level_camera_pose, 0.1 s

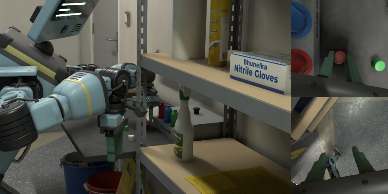R -82 441 1219, 1 100 0, -25 0 -97, 55. L 10 549 1905, 4 97 -23, -98 0 -18, 24. Base. Camera 576, 0 22 98, 100 -1 0
R480610555501600500475500403055 L502637726504597477402500482024 B500500500

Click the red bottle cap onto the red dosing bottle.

R479610555 L503638726504597477402500482023
